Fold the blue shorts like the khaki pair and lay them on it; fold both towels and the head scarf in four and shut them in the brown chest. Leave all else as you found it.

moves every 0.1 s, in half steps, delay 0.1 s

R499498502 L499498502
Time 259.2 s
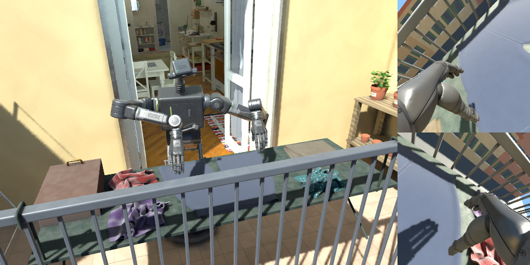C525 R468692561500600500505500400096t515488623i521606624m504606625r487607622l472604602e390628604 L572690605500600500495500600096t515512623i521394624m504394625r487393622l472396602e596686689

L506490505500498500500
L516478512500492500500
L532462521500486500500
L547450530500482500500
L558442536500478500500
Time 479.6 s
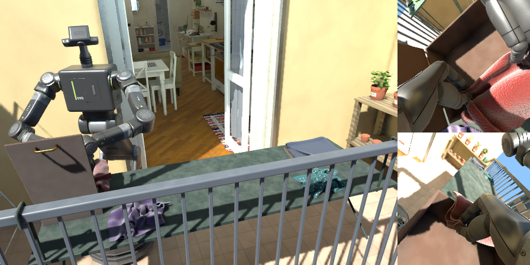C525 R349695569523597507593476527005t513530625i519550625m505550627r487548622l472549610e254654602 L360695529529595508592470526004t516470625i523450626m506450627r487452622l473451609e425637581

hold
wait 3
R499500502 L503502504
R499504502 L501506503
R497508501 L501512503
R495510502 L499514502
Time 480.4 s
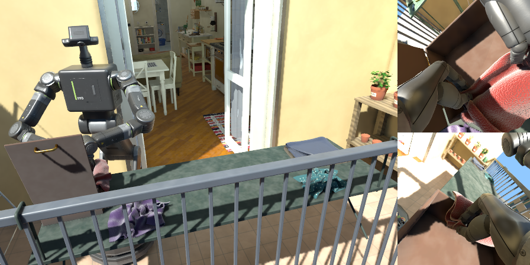C525 R349696569523597507593476527005t513530625i519550625m505550627r487548622l472549610e255654602 L359696529529595508592470526004t516470625i523450626m506450627r487452622l473451609e425638581

R493510501 L500514500
R493510501 L498510499
R494510499499500497500 L497510501
R496510500 L496510500500500500500
R496508500 L496510500
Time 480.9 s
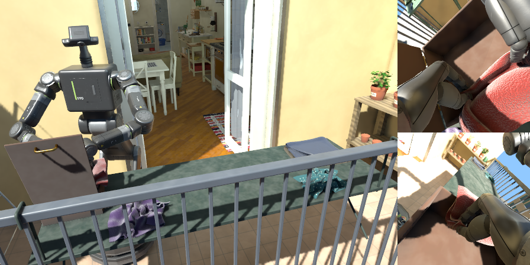C525 R348699568524597507593475527005t513530625i519550625m505550627r487548622l472549610e254655603 L359699529529595508592470526004t516470625i523450625m506450627r487452622l473451609e423639581

R495508502 L493510501
R493508501 L493508501
R491508500 L493508501
R491508500 L494508499501500498500
R493508501e496498500 L493508501
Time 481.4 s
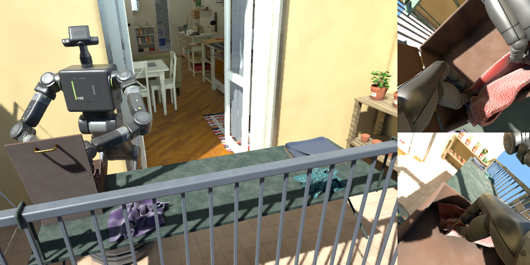C525 R346702568524597506593475527005t513530625i519550626m505550627r487548622l472549610e254656604 L357702528529595509591469526004t516470625i523451625m506450626r487452622l473451609e421640581

R493508501e496498500 L493508501
R492506498501500498500e496500500 L493508501
R491508500 L493508501
R491508500 L491506500
R491508500 L492506498
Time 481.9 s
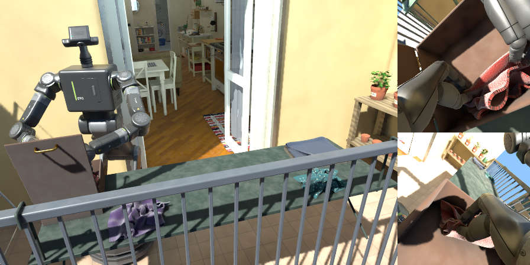C525 R345704568525597507593474527005t513531625i519550626m505550627r487548622l472549610e253656604 L356705528530595509591469526004t516470625i523451625m506450626r487452622l473451609e419641580

R491508500 L491508500
R491506500 L491508500
R491506500 L491506500
R489506499 L492504498
R489506499 L491506500
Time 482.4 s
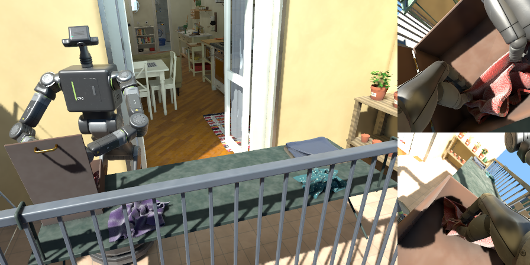C525 R342706567525597507593474527005t513531625i519550626m505550627r487548622l472549610e252657605 L354707527530595509591469526004t516470625i523451625m506450626r487452622l473451609e416642580

R491506500 L491506500501500498500
R491506500 L489506499
R489506499 L489504499
R489504499 L489504499
R489504499 L489504499
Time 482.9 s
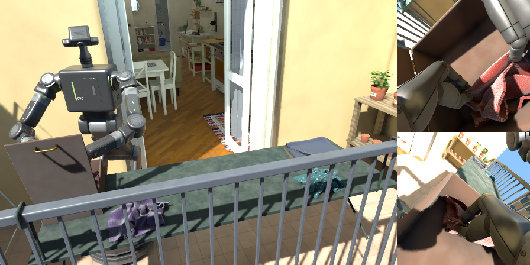C525 R340708566525597507593474527005t513530625i519550626m505550627r487548622l472549610e251657606 L351709527531595510591468526004t516470625i523451625m506450626r487452622l473451609e413643579

R491504500 L489504499
R489504499 L489504499
R488504501 L489502499
R487504498 L489502499
R489504499 L489502499
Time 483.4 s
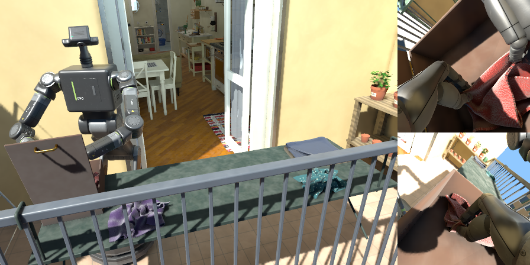C525 R337710566525597507593474527005t513530625i519550626m505550627r487548622l472549610e251657607 L349710526531595510591468526004t516470625i523451625m506450626r487452622l473451609e410643579

R489504499 L489502499
R489502499 L489502499
R487502498 L487502498
R489502499 L487502498
R489502499 L489500499
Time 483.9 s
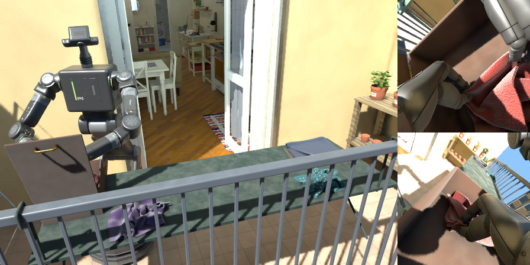C525 R334711565525597507593474527005t513530625i519550626m505550627r487548622l472549610e250657607 L346711525531595510591468526004t516470625i523451625m506450626r487452622l473451609e407643578

R489500499 L489500499
R487500498 L489500499
R487500498 L487502498
R487502498 L487500498
R487502498 L487500498
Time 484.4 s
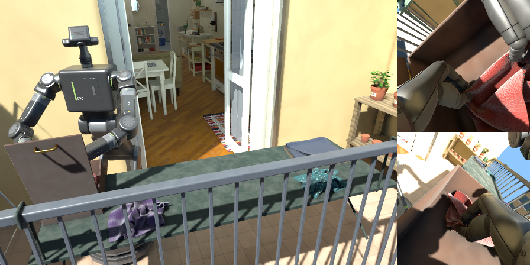C525 R332712564525597507593474527005t513530625i519550625m505550627r487548622l472549610e248657608 L343712525531595510591468526004t516470625i523451625m506450626r487452622l473451609e403643578

R487500498 L489500499
R487500498 L489500499
R489500499 L489500499
R488500501 L487498498
R488500501 L487498498
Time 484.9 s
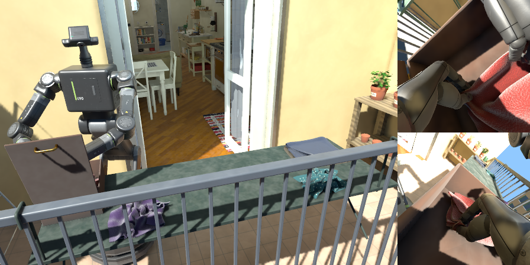C525 R329712564525597507593474527005t513530625i519550625m505550627r487548622l472549610e247657609 L340713524531595510591468526004t516470625i523451625m506450626r487452622l473451609e400643577

R489498499 L490498497
R494498499 L494498499
L497498501
hold
hold
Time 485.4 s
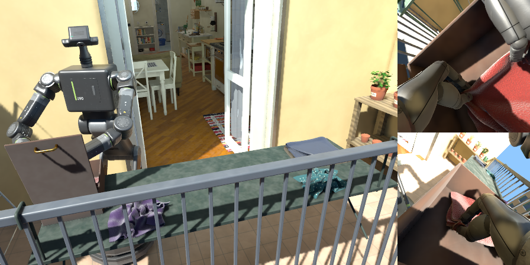C525 R327712563525597507593474527005t513530625i519550625m505550627r487548622l472549610e247656609 L338713523531595509591468526004t516470625i523451625m506450626r487452622l473451609e398643577

hold
hold
hold
L504498502
hold
hold
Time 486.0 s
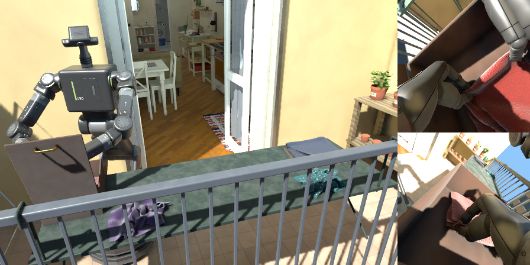C525 R327712563525597507593474527005t513530625i519550625m505550627r487548622l472549610e247656609 L338713523531595509591468526004t516470625i523451625m506450626r487452622l473451609e398643577

hold
R499500502 L499498502
R497500501499500502500 L496500500
R493500501498500504500 L491500500
R491500500499500506500 L489500499499500497500
R491502500499502506500 L489500499
